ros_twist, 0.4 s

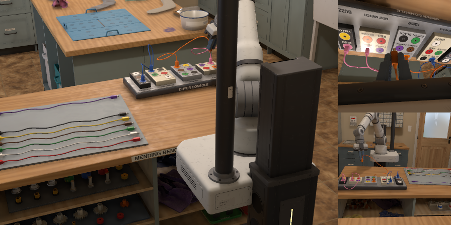R 740 -182 190, 43 15 -89, -32 95 1, 11. Base. Camera -1238 728 937, 85 -30 -44, -35 -94 -2

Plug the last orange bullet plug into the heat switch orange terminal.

twist: {linear: {x: 0.066, y: -0.103, z: -0.043}, angular: {x: 0.09, y: -0.27, z: 0.09}}
gripper: {position: 0.000}
cmd_vel: {linear: {x: 0.000, y: 0.000}, angular: {z: 0.000}}
